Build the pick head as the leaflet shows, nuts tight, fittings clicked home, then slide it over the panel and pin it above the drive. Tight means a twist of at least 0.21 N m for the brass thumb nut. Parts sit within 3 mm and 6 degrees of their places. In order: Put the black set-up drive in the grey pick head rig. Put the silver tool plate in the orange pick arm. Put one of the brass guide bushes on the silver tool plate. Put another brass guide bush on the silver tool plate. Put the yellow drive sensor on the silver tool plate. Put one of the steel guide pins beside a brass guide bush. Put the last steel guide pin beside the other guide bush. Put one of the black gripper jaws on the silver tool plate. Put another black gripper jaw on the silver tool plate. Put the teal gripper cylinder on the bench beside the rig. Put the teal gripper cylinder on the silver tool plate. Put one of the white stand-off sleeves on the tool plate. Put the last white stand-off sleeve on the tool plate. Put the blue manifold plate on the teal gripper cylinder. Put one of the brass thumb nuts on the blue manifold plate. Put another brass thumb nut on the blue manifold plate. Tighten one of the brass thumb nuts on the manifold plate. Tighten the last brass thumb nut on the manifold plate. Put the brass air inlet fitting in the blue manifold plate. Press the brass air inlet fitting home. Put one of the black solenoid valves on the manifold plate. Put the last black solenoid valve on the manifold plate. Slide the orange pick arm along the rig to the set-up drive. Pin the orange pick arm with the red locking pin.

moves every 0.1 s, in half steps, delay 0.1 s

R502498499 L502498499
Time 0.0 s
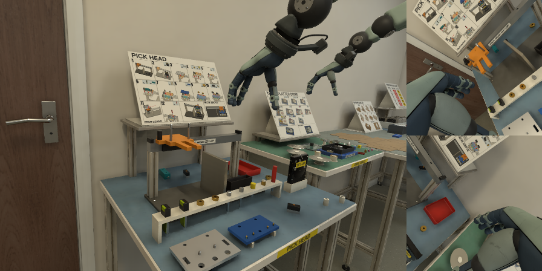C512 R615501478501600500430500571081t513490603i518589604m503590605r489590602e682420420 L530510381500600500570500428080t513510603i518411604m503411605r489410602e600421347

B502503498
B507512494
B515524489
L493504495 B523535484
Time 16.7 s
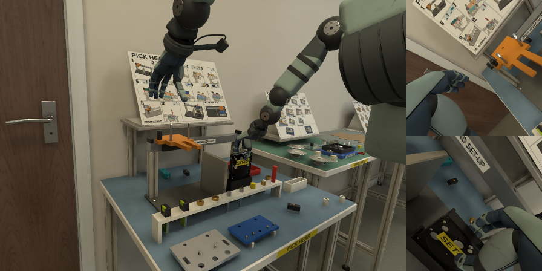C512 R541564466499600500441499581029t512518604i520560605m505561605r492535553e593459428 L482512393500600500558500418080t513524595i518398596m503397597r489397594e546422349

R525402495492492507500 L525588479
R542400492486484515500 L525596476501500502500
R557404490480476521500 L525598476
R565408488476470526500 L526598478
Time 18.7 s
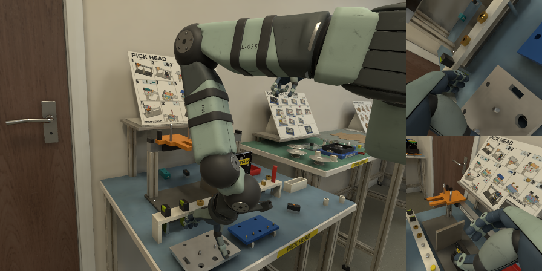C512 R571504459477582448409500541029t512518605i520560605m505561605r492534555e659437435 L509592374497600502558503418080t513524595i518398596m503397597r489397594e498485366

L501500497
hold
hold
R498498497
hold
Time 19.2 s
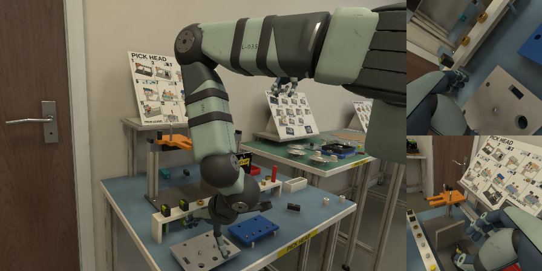C512 R571504459477582448409500541029t512518605i520560605m505561605r492534555e659437435 L509592374497600502558503418080t513524595i518398596m503397597r489397594e498485366

hold
hold
L501516495
L499532491
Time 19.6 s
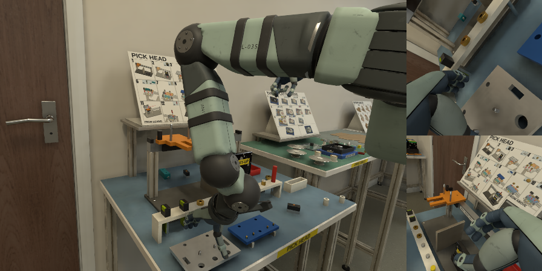C512 R571504459477582448409500541029t512518605i520560605m505561605r492534555e659437435 L509592374498600502558503418080t513524595i518398596m503397597r489397594e498485366

L500536493500498500500
L500528496
L501514497
L501504497
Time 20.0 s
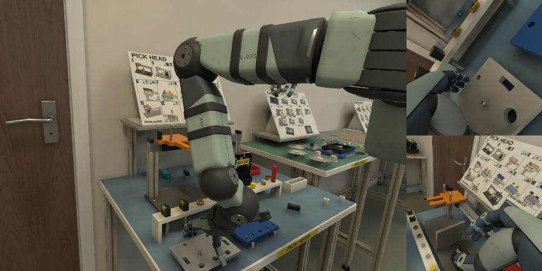C512 R571504459477582448409500541029t512518605i520560605m505561605r492534555e659437435 L509599374498600502558503419080t513524595i518398596m503397597r489397594e498492366

Lt500500501
hold
R501500497 Lt500499501
hold
hold
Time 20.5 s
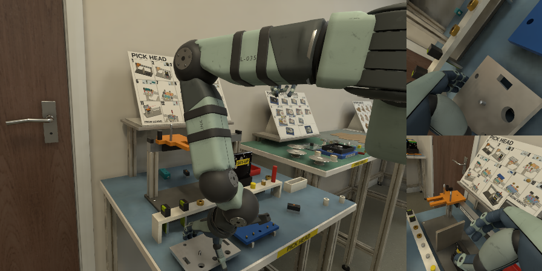C512 R571504459477582448409500541029t512518605i520560605m505561605r492534555e659437435 L509600374498600502558503419080t513523596i518398596m503397597r489397594e498492366

L501498495
Lt500501500
hold
hold
Lt500497502i500503503m500504503r500504502
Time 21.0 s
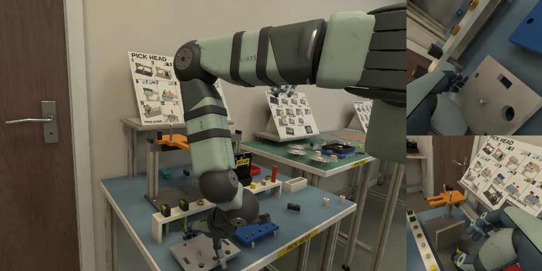C512 R571504459477582448409500541029t512518605i520560605m505561605r492534555e659437435 L509599373498600502558503419080t513524596i518398596m503397597r489397594e498492366

Lt500493504i500507505m500507505r500507505
Lt500490505i500510506m500510506r500510506
Lt500492504m500506503r500504503
Lt500503498i500503501m500506503r500505503
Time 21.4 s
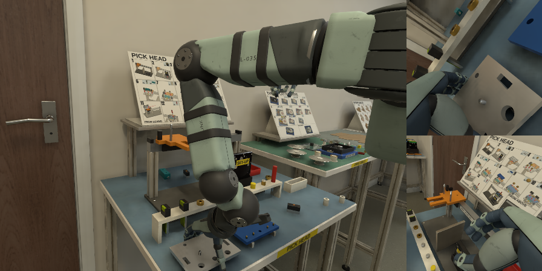C512 R571504459477582448409500541029t512518605i520560605m505561605r492534555e659437435 L509599373497600502559503419080t512519599i518403600m503405603r489405599e498492366

Lt501496501i500507503m500501500r500501500
hold
Lt500491503i500507503r500501500
Lt500492503i500508503m500502500
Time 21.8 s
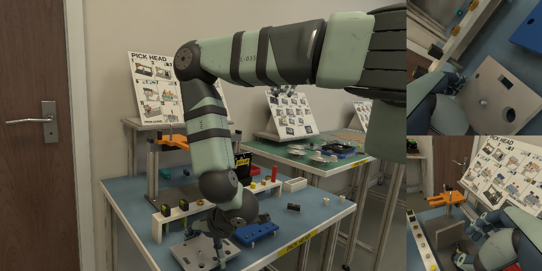C512 R571504459477582448409500541029t512518605i520560605m505561605r492534555e659437435 L509599373497600502558503419080t513518599i518405601m503407603r489406600e498492366

Lt500493503i500510504m500503501
L501490497t500493502i500511504m500504501
L500472500t500491503r500502501
L496446509
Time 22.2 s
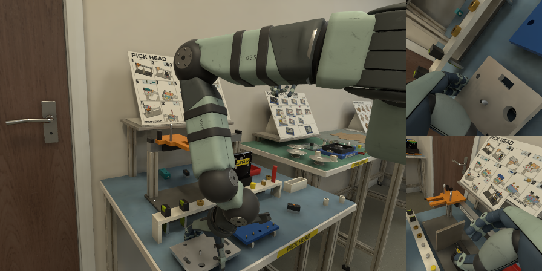C512 R571504459477582448409500541029t512518605i520560605m505561605r492534555e659437435 L509598373498600502558503419080t513516600i518405601m503407603r489406600e498492366

L490422519t499490503i499512504m500504501r500503501
L488406530t499488503
L487400538t499487503i499513504m500505501
L486400543t498486504i500514505e575370517
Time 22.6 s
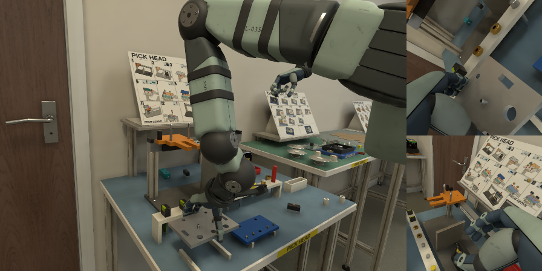C512 R571504458477582448409500541029t512518605i520560605m505561605r492534555e659437435 L506580380498600502558503419080t513515601i517405601m503407604r489406600e502467366

L484404544e589382518
L484404549t498485504i500516505m500507501r501504501e595392507
L486404552t498483504
L490406554
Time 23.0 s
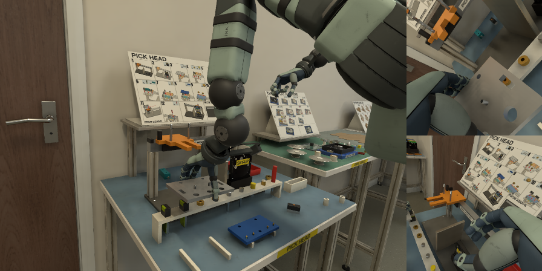C512 R571504459477582448409500541029t512518605i520560605m505561605r492534555e659437435 L503561391498600502558503419080t513516600i518405602m503408604r490407600e521444367

L491408556
L493410560
L493412564
L495420570
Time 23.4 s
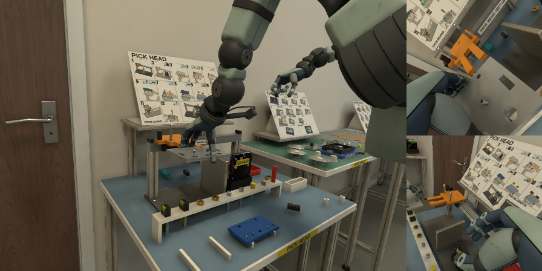C512 R571504459477582448409500541029t512518605i520560605m505561605r492534555e659437435 L502543403498600502558503419080t513516600i518405602m503408604r490407600e537431363

L490428578
L481442583
L471456586
L465474578
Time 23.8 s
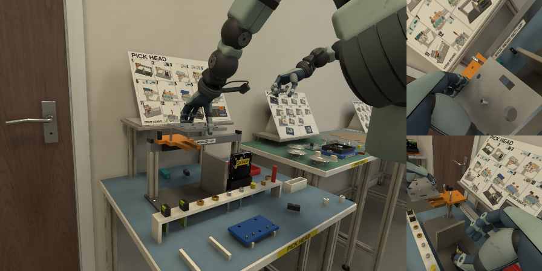C512 R571504459477582448409500541029t512518605i520560605m505561605r492534555e659437435 L499532418498600502558503418080t513516600i518405602m503408604r490407600e543429362

L464490565
L469502546
L480510525
L491510508503498501500
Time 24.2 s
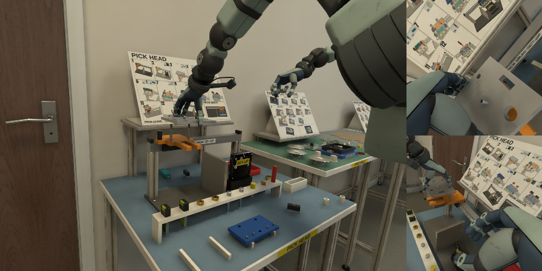C512 R571504459477582448409500541029t512518605i520560605m505561605r492534555e659437435 L492531432498600502558502418080t513516600i518405602m503408604r490407600e539434368

L497504499
L501498497
hold
hold
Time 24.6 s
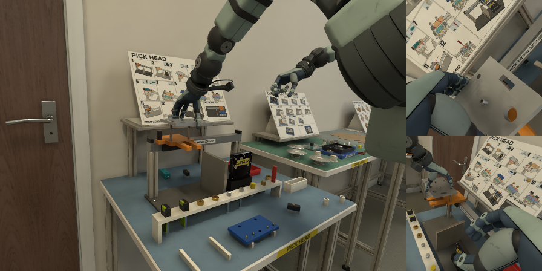C512 R571504459477582448409500541029t512518605i520560605m505561605r492534555e659437435 L491532432498600503558503419080t513516600i518405602m503408604r490407600e538436369

hold
L499500498502502499500
L499502498502502496500
L496504498502502496500
L498504497503502498500
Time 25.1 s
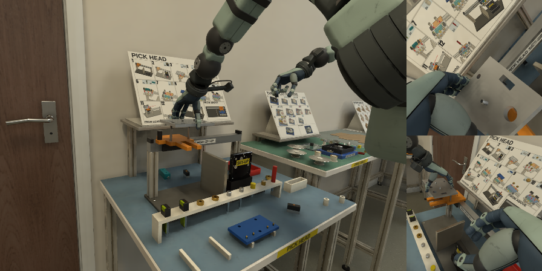C512 R571504459477582448409500541029t512518605i520560605m505561605r492534555e659437435 L491533433499600503558503418080t513516600i518405602m503408604r490407600e537436369

Lm501507501r500504502
L501500497
L501502497
L501502497t498484504r500506502
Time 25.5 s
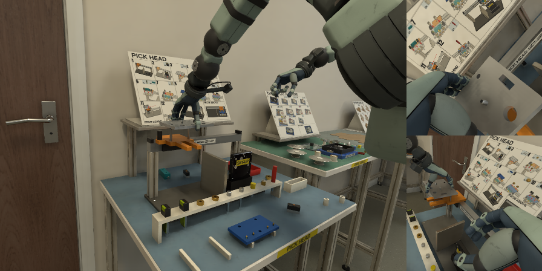C512 R571504459477582448409500541029t512518605i520560605m505561605r492534555e659437435 L491534433500600505557504418080t513516600i518405602m504408604r490407601e535436369

L501500497
L501502497
L501504497
L501506497
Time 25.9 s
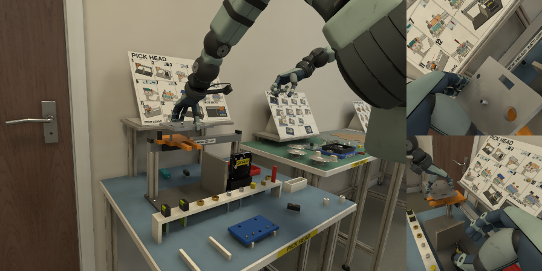C512 R571504459477582448409500541029t512518605i520560605m505561605r492534555e659437435 L491535433500600505557504418080t512516600i518406602m504408604r490407601e535437370

L501508497
L501508497
L501508497
L501508497
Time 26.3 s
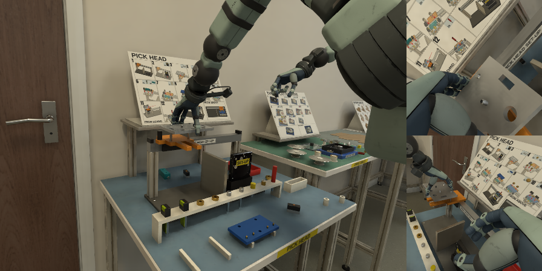C512 R571504459477582448409500541029t512518605i520560605m505561605r492534555e659437435 L491537433500600505557504418080t512516600i518406602m504408604r490407601e534438370

L501508497
L501508497
L501512497
L501496497
